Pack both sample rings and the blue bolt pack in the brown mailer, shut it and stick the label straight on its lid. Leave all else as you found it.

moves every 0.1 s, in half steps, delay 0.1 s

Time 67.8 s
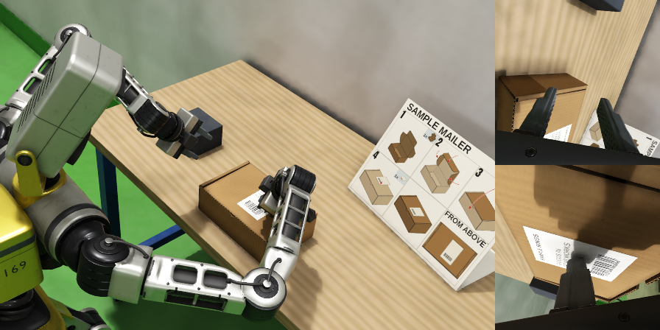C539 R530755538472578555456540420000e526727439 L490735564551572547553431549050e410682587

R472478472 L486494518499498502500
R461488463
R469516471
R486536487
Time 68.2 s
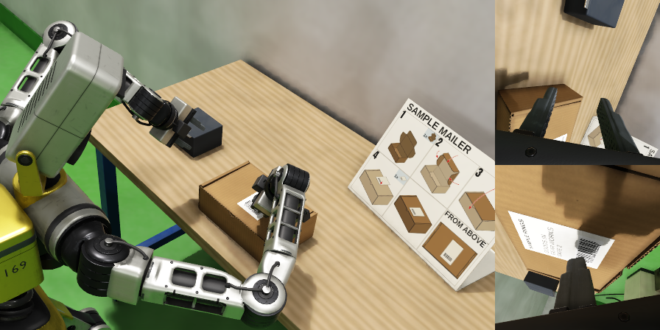C539 R525752532471579555456540419000e525726433 L486734569549574546554433551050e404683589

R497530497
R499508498
R499480498
R505450495498500501513
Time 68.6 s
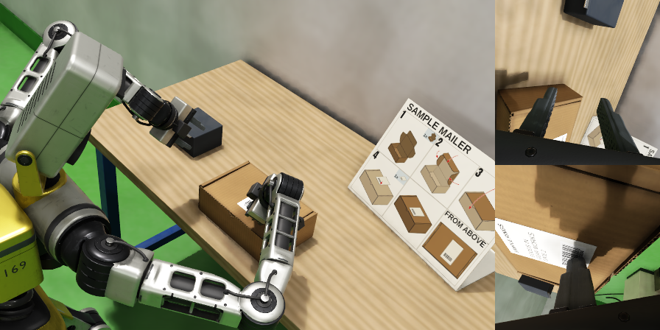C539 R523755531471578555456541420000e525728431 L486734569549574546554432551050e404683589

R525432477
R546438454500500500519
R562452438e494476464 L500500500
R566464430500500500514e494476464
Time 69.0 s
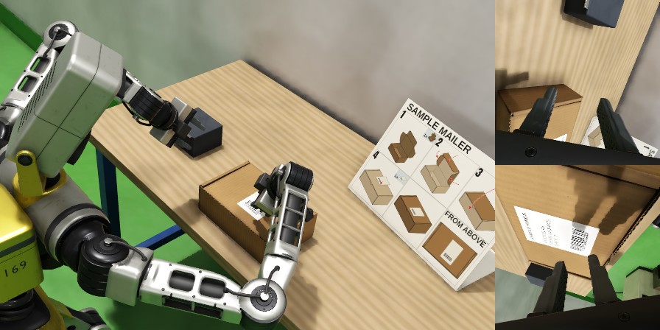C539 R528744526471579555456540420029e525723429 L486734569549574546554433551050e404683589

R568468430
R563472435498500501507
R550476449
R536486463
